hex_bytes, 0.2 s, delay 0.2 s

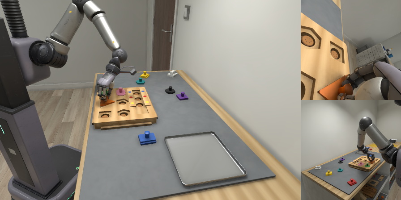R -187 385 708, -13 99 -3, -46 -9 -89, 10, tips 13 27 104, 20 50 105, 5 49 104, -9 35 50. Base. Camera 1250, 2 48 88, 100 -3 0

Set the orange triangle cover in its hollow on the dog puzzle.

7F2810831857879806FFF800800800800800800800800800800800800800800800
